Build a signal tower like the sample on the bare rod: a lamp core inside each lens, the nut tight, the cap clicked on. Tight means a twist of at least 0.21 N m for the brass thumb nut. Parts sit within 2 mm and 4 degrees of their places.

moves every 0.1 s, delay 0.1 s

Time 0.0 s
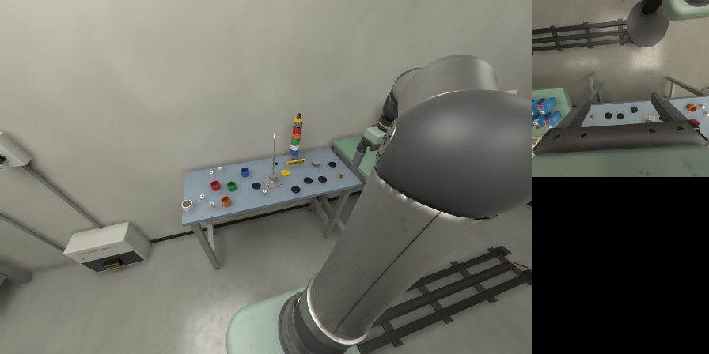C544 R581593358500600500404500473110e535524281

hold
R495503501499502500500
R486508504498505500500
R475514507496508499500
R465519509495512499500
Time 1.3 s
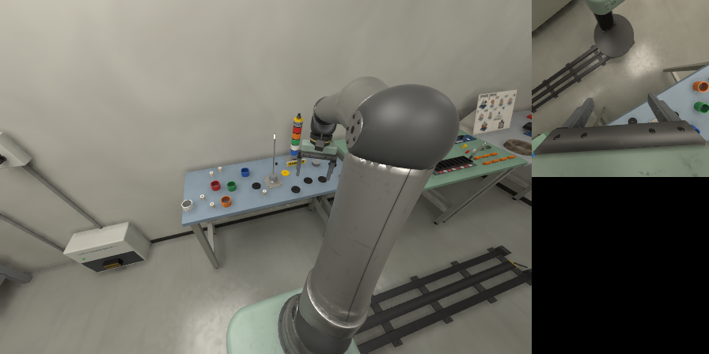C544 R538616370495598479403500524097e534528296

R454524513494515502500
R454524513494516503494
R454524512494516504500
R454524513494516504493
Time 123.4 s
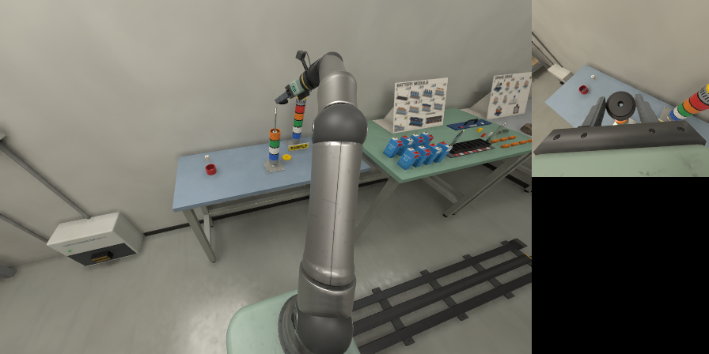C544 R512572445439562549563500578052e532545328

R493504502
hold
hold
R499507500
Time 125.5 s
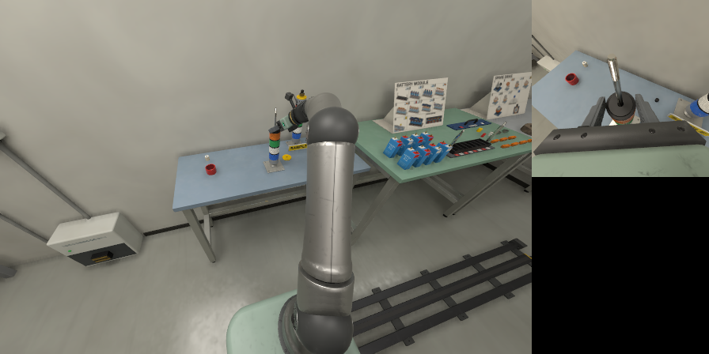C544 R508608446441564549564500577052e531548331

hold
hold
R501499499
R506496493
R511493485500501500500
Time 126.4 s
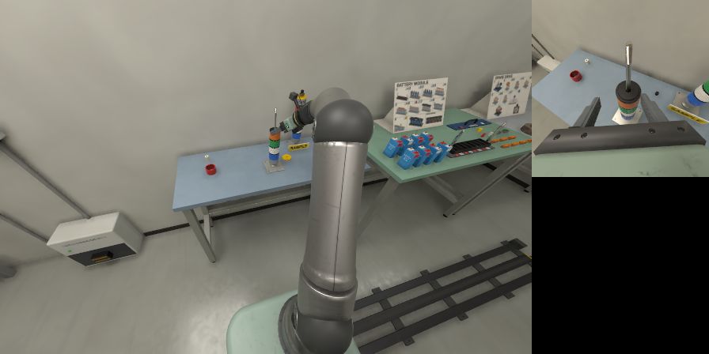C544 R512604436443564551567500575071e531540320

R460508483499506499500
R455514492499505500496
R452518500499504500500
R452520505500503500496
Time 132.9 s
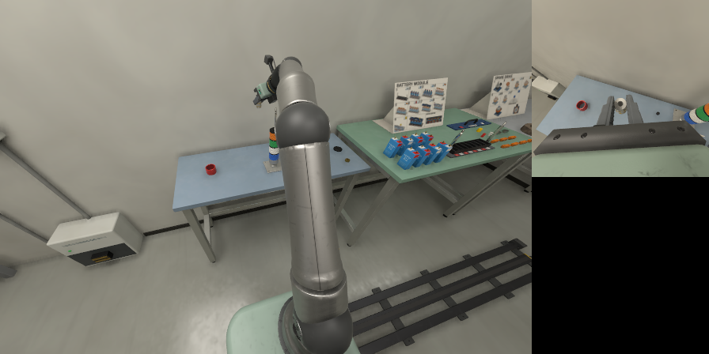C544 R494574448451564559577500564020e518542323

R536492496
R524497498
R511499499
R504500500
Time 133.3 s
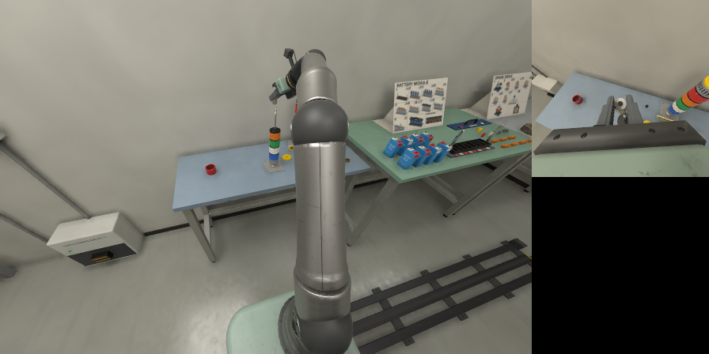C544 R507571447451564559576500564020e522542323

hold
hold
R500507501
R500513501
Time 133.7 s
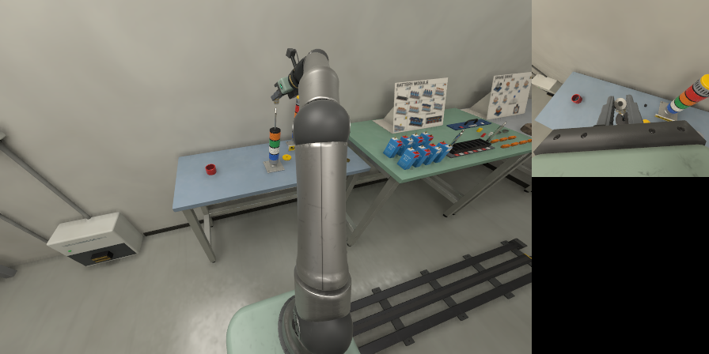C544 R508572447451564559577500564020e522542323

R500514500
R500513499
R499518500
R500528501
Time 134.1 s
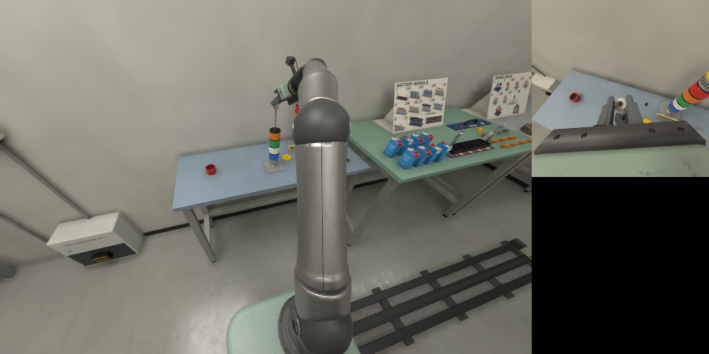C544 R508578447451564559577500564020e522541323

R500538500
R500543500
R500539500
R501530500
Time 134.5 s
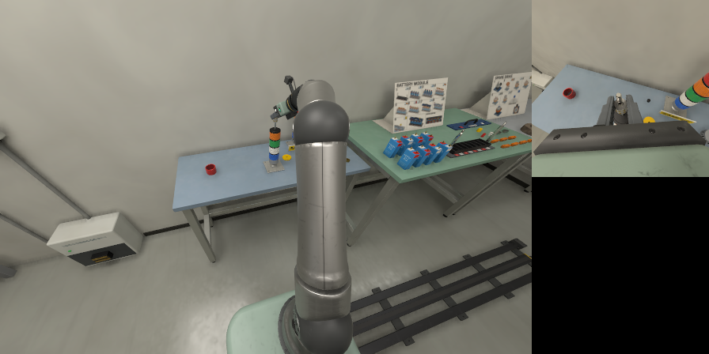C544 R508595447451564559576500564020e522542324

R500518499
R500509500
R500504500500499500500
R500503500500499500526
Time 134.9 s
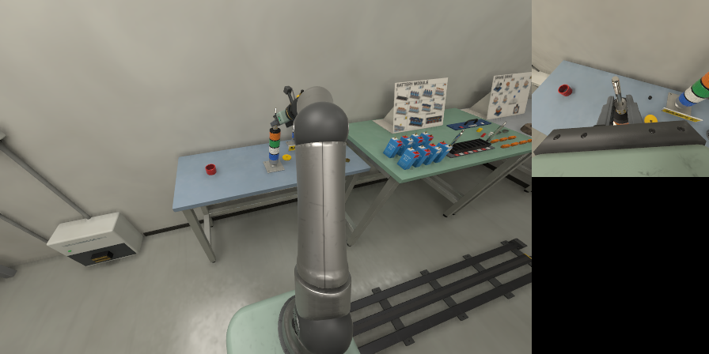C544 R508602447451564559576500564020e523543325

hold
hold
hold
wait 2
R505497493
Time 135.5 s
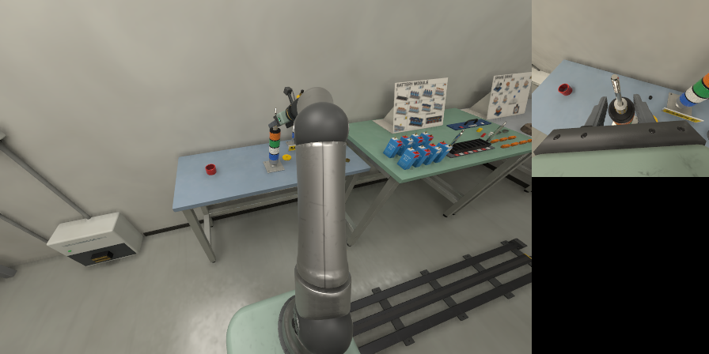C544 R508602447450564558576500565046e523543326

R510494484500500500507
R511492474
R506496469499500500509
R492501470499498500500
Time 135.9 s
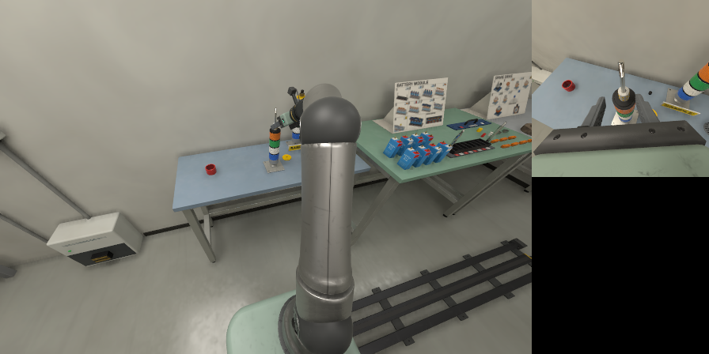C544 R512600438450564559576500565061e524539320

R476509474499497500506
R464516480500497499500
R457520486500496499503
R454523491499495500500e485503503
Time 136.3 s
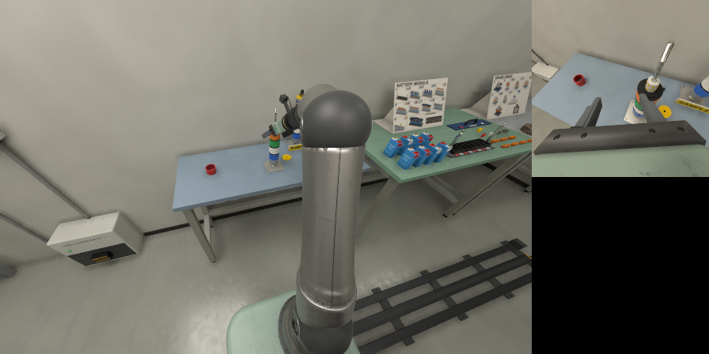C544 R500604428448565556573499568070e523534312

R455525495499495500500
R455525497500495500500
R456525498500496500503
R455526500500495500500
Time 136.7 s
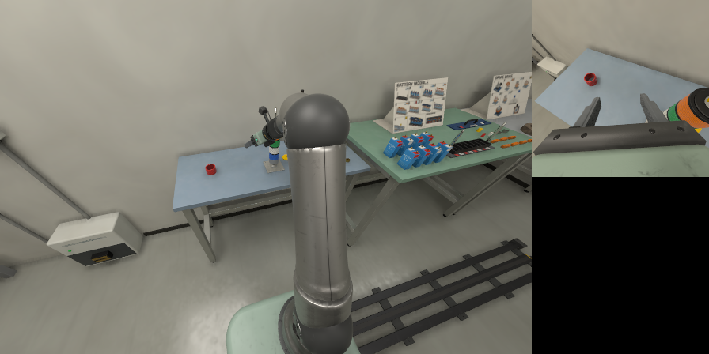C544 R480615426444565552568500573073e517536314

R456527501500495500500
R457528503500495500500
R457527503501495501500
R458528504501495501500
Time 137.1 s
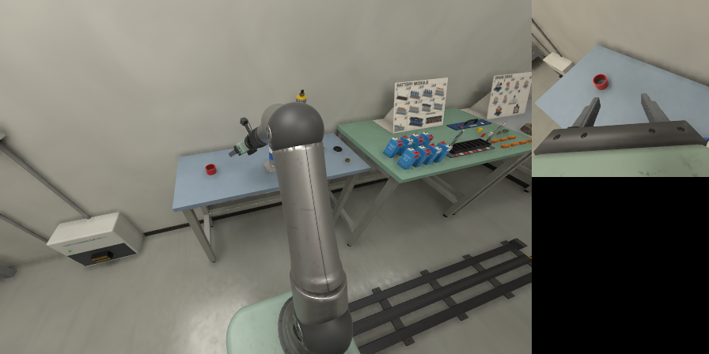C544 R461627427441565547562500578073e511542322

R458528505500495500500
R458529505500494500500
R459529505500494500500
R461528506500495501500
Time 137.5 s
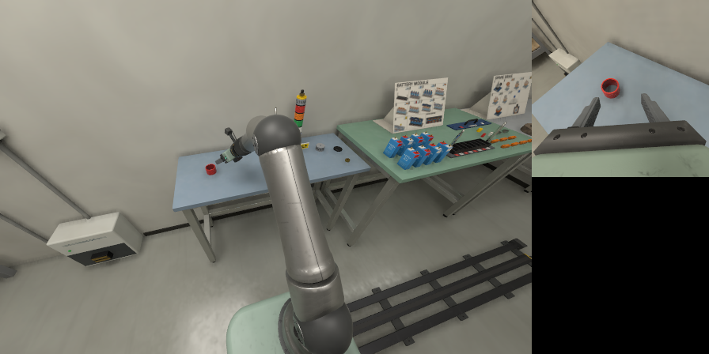C544 R442640429437565542555500583073e504552331

R463526506501496501500
R473521505501497500500
R481514503500497500500
R490506501
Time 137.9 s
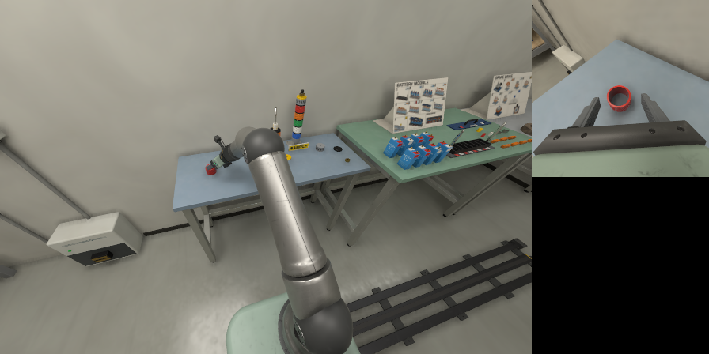C544 R428650431434565538550500587073e497563338

hold
R500499500
hold
R500501501
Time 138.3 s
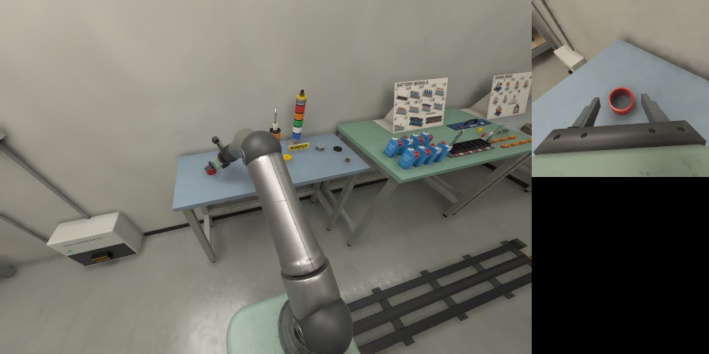C544 R427651431433564538549500587073e495565339

R498505502
R496511503
R493518504
R491521505
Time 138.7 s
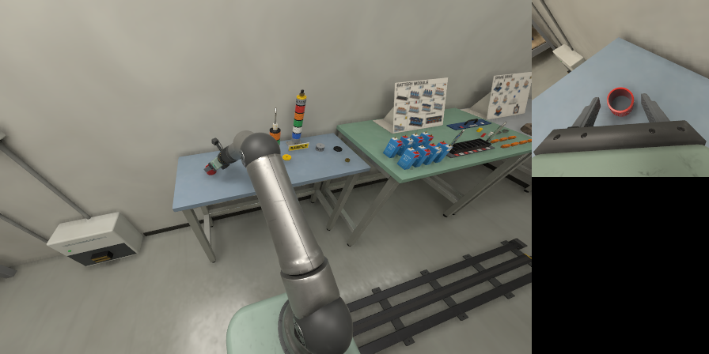C544 R425655433433564538549500587073e495567340

R491518505
R494513503
R497507501
hold
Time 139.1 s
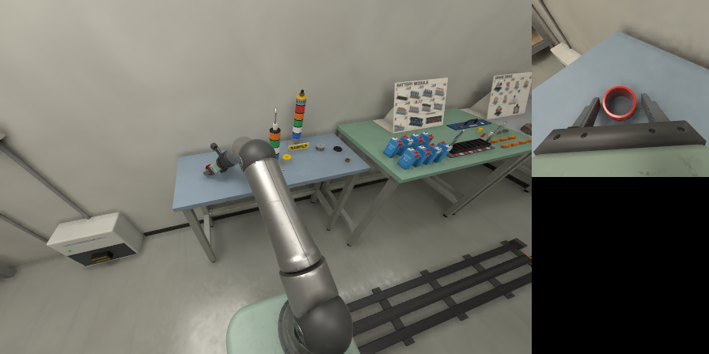C544 R422662434433565538549500587073e493573344

hold
hold
R500500500500500500472
hold
hold
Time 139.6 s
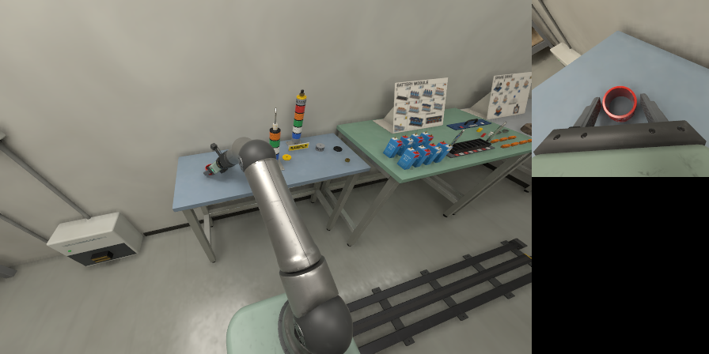C544 R422662434433564538549500587055e492574344

hold
R500498500500500500490
R502489501500500500490
R505478501
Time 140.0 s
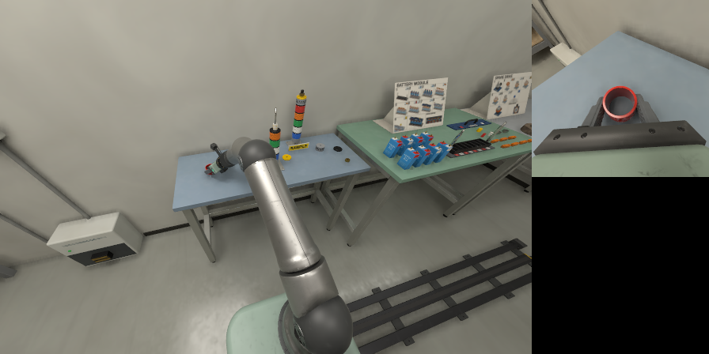C544 R422661434433564538549500587053e492574344

R510469501
R514465501500501500500
R518464502
R521464502500501500500
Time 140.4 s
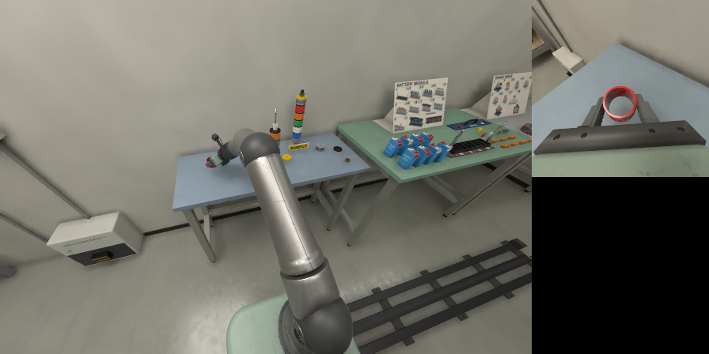C544 R427647435434564539550500586053e494566340

R523465502
R523464502500501500500
R524465504500502500500e506483487
R525465503
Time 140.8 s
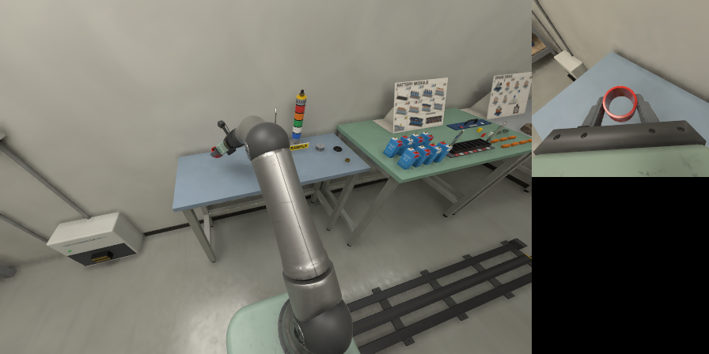C544 R437632436434564540552500586053e499557335

R526466503500501500500
R528466504500502499500
R527466504
R527465503500501500500
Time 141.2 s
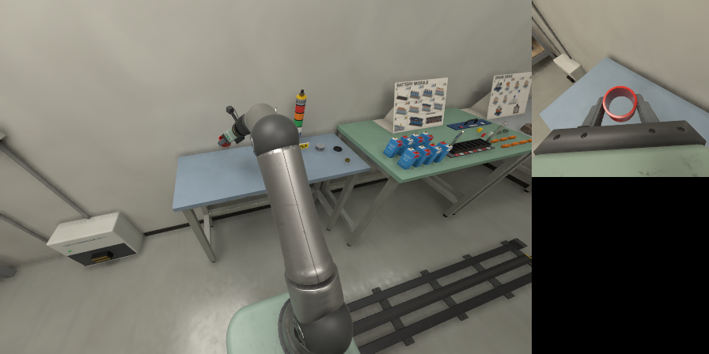C544 R450615437436565542554500584053e504549329

R529466504
R530465504500502500500
R531466504
R532465504500502500500
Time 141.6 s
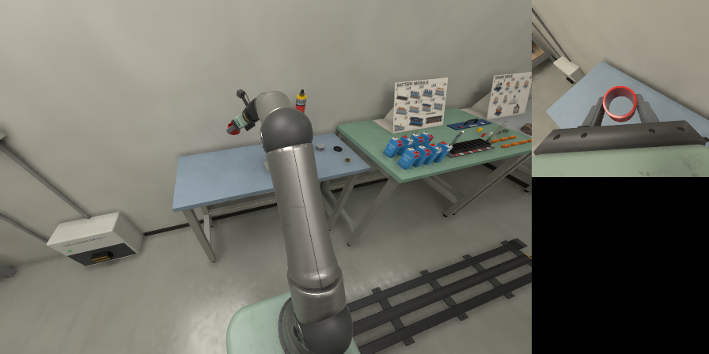C544 R462601439437564543556499583053e508546326

R533466505
R533466505499502500500
R535467505
R537467506500502500500
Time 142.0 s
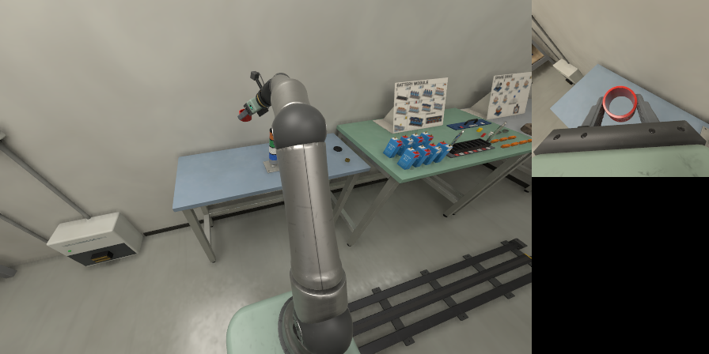C544 R476586441438565544558500581053e513544324

R539469506501502500500
R540472507500503500500
R544479509500503501500
R544488510500503501500
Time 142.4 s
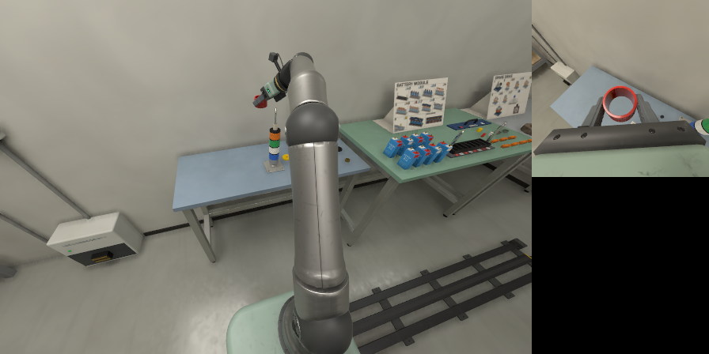C544 R494573443440565547561500579053e519544326

R536498508
R524506505501502500500
R512506503
hold
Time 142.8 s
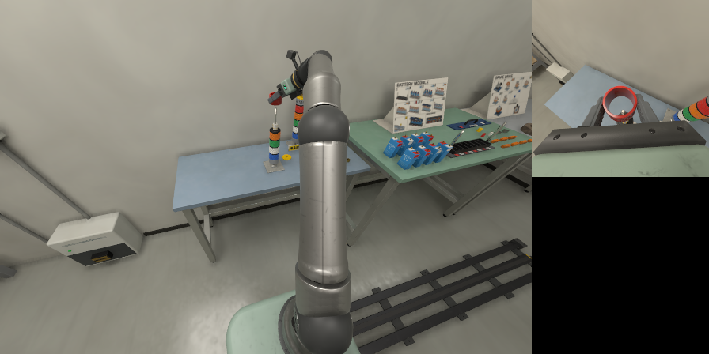C544 R508573446441564549564500577053e526546329

hold
hold
R500507501
R500514501
R499515500
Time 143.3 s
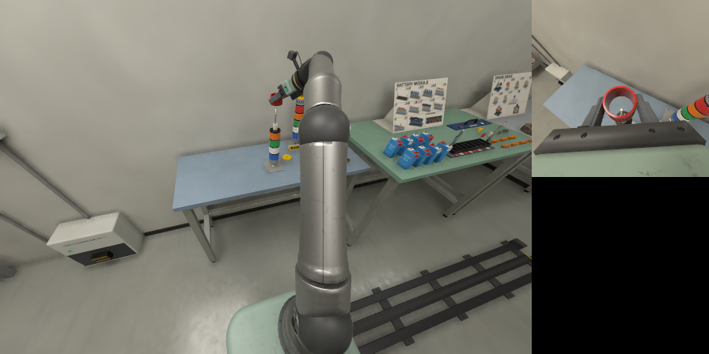C544 R508574446441564549564500577053e526546330

R499513499
R500519500
R500528501
R500539500
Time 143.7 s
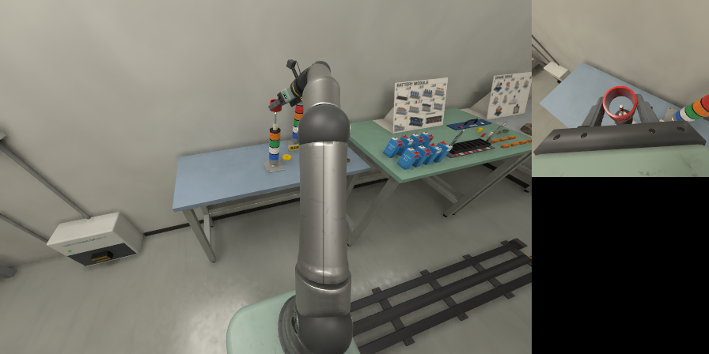C544 R508581447441564549564500577053e526546329

R500545500e496503504
R501540500
R500530500
R500519499
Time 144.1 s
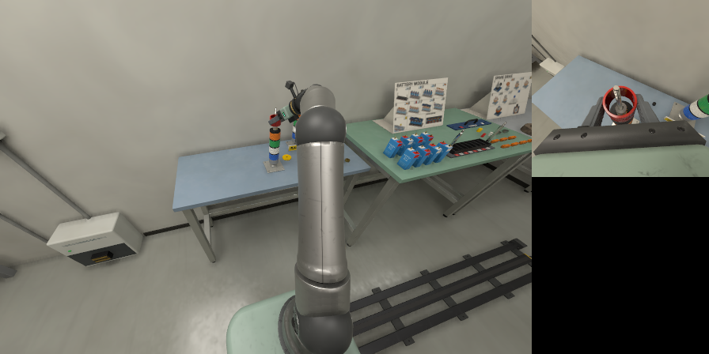C544 R508599447441564549564500577053e525547330

R499512500
R500505500
hold
hold
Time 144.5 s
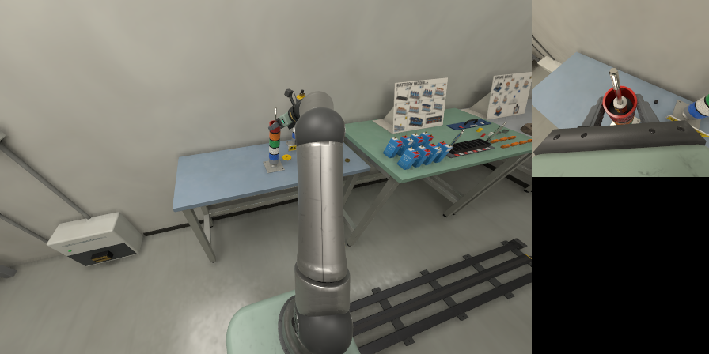C544 R508605447441564549564500577053e525548331

R500501500500500500521
hold
hold
hold
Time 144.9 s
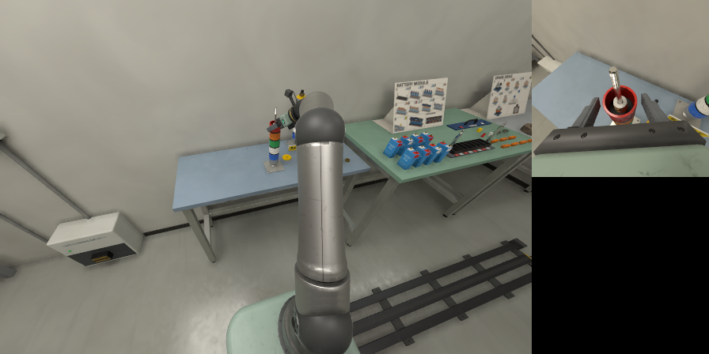C544 R508605447441564549564500577074e525548331

R504499497
R511498491500501500500
R521501486500503500500
R529509485499506500500
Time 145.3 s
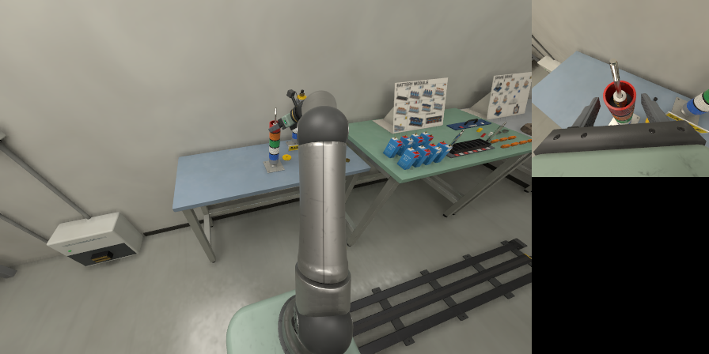C544 R511605444441564550565500576074e526547330

R534520491499509500500
R537528502500512499500
R539533511500513499500
R539532517500513500500
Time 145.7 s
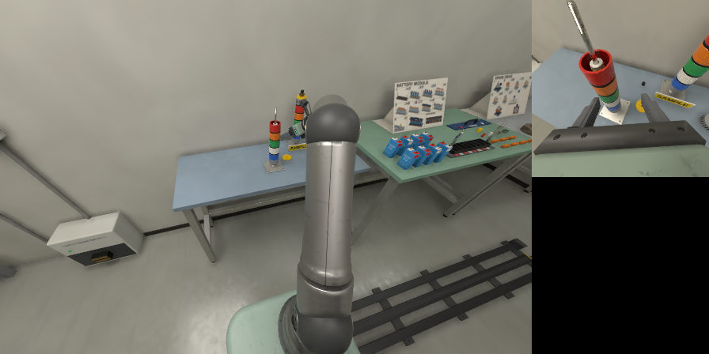C544 R526614442450565558576500566074e529544327

R539530521500513500500
R539528524500513500500
R539527525500513500500
R539526525500513500500
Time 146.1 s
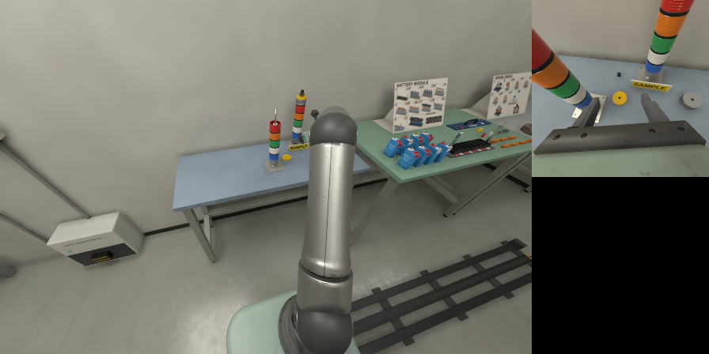C544 R544627452462565566587500550074e534552335

R539526525500513500500
R539525526501513500500
R540524526501513500500
R538523524501512500500e508533519
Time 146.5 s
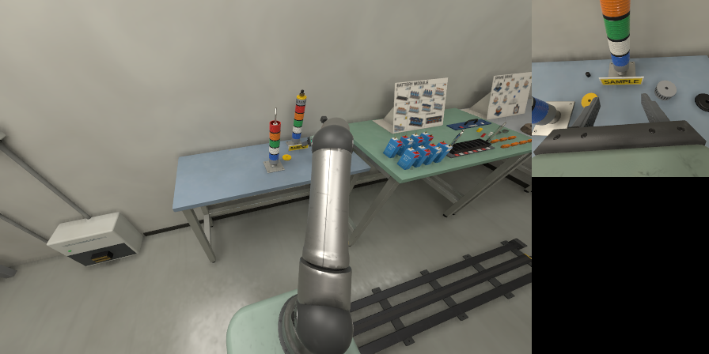C544 R561639463475565572595501532074e539564344

R532519520501510499500e506529516
R523513515500508499500
R514507509500505500500
R505503504501502500500
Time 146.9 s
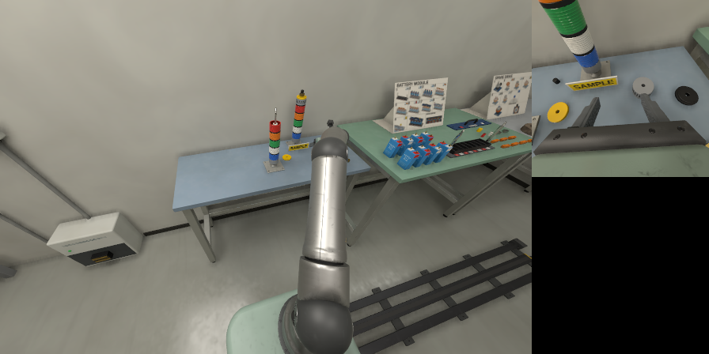C544 R574646470485565575598500519074e542576351

hold
R500499500
hold
B500496500
B500485500
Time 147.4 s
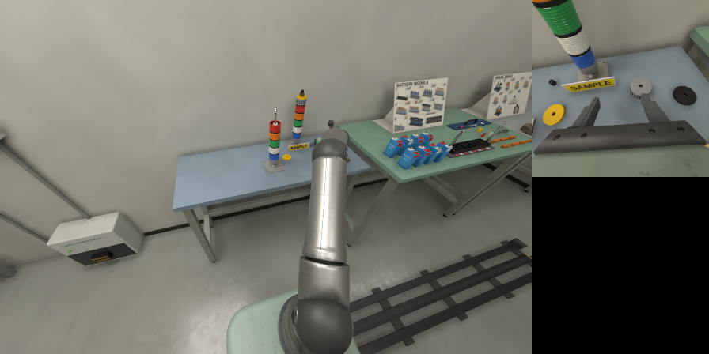C544 R574647471486564576598500518074e543578351

B500470500
B500457500
B500448500
B500444500
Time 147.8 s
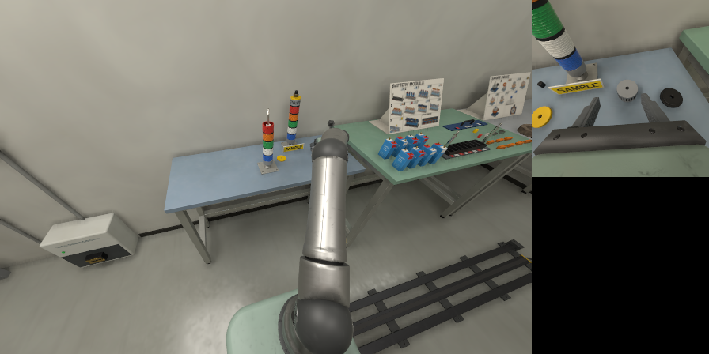C544 R574646471486564576598500518074e543577351

B500444500
B500451500
B500462500
R499500500 B500477500
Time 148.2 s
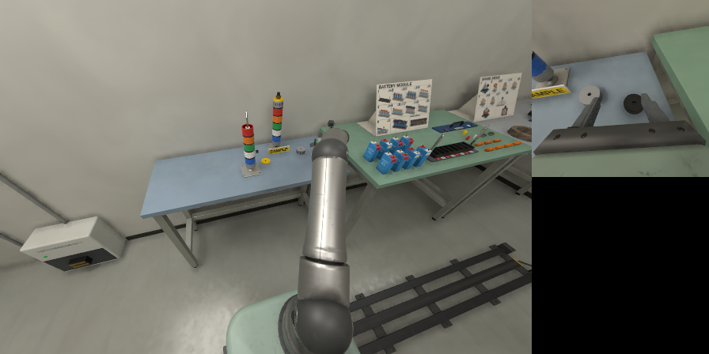C544 R574647471486564576598500518074e543578351

B500491500
hold
hold
hold
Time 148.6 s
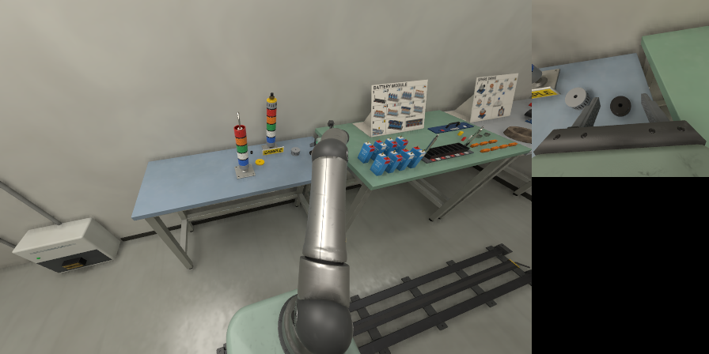C544 R574647471486564576598500518074e543578352

hold
R500502500
R499509501
R499518503
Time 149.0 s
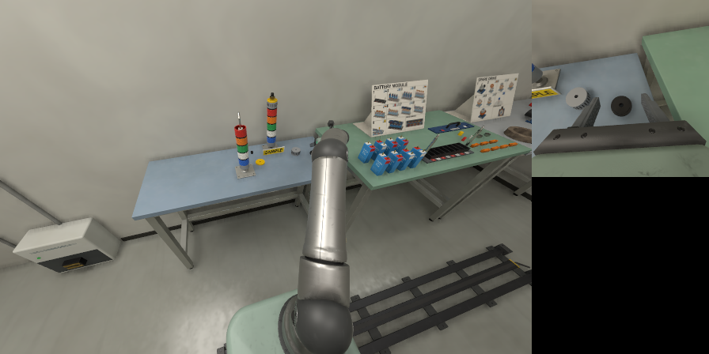C544 R574647471486564576598500518074e543578352

R498527507
R497532509
R497528510
R499520508
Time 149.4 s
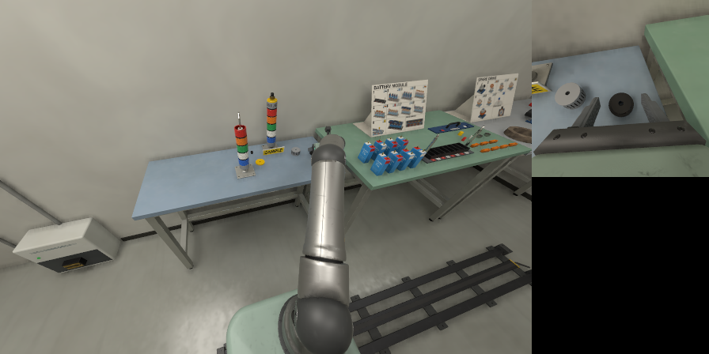C544 R573659474486564575598500518074e545588355

R499511504
hold
hold
hold
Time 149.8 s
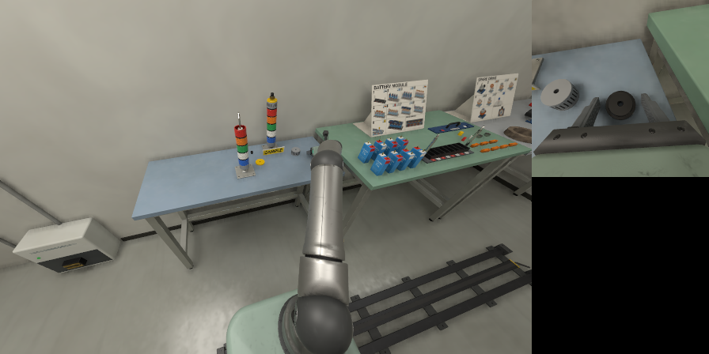C544 R573663476486564576598500518074e545590356

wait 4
R499500500
hold
hold
hold
R500500500500500500472
hold
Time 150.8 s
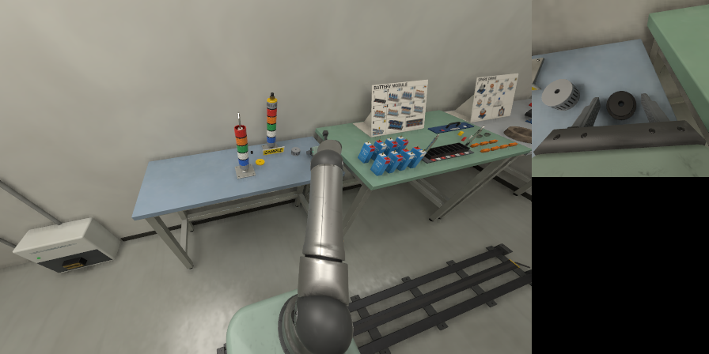C544 R573663476486564576598500518074e545590356

hold
hold
R499494499500500500490
R495485497500499500490
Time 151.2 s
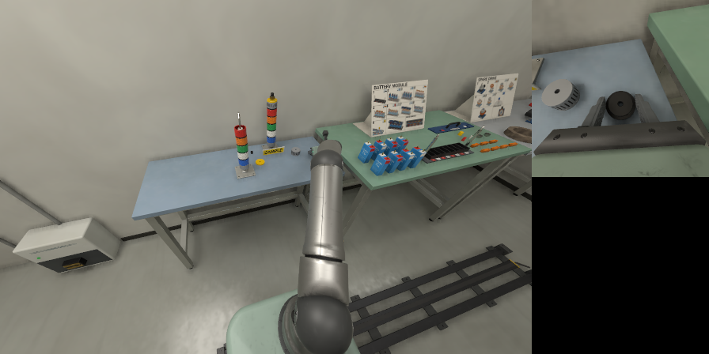C544 R573663476486564576598500518053e545590356

R488476494500499500490
R481472490499498500500
R475471487499497500500
R471472485500496500500
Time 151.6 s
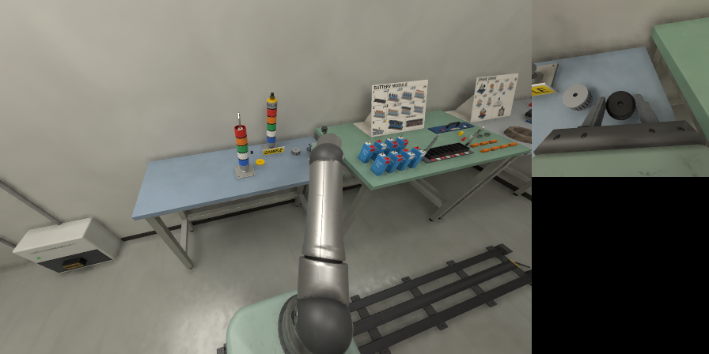C544 R568654473485564575598500520052e542581353

R469473484500496500500
R468474483499496500500e480470484
R468474483499496500500e480472483
R467474483500496500500e482473482
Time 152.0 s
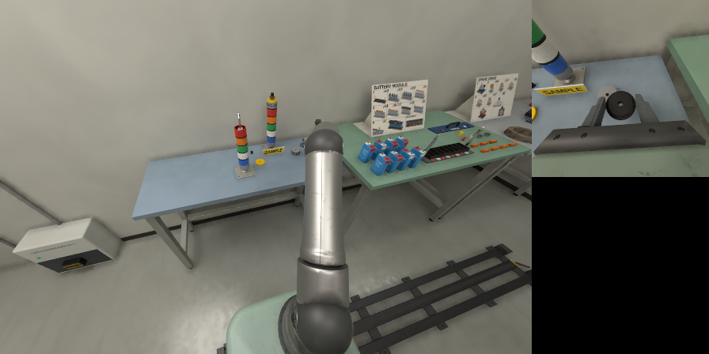C544 R554642466481564574597500525052e534567347

R466473482500496500500
R465473482499496500500
R466472482499495500500
R465472481500495500500
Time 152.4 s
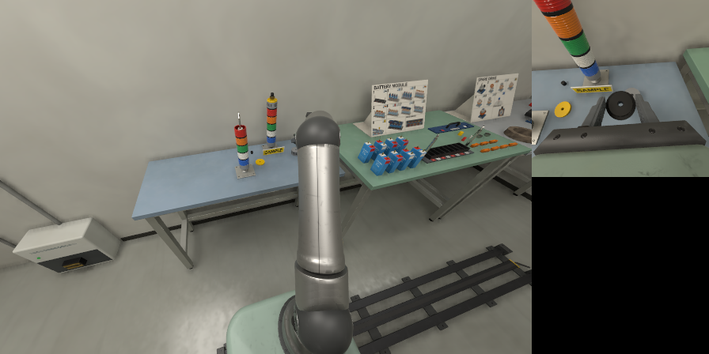C544 R539630458476564573595500531052e527555338

R465471480500495500500
R464470481500495500500
R464470481499495500500
R463469481499495500500
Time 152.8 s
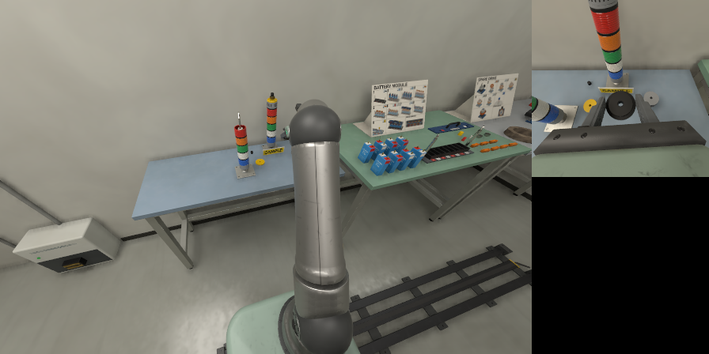C544 R524617450471564571593500538052e521545327

R463468481500495500500
R463468480500495500500
R463467479500495500500
R463467480500494500500
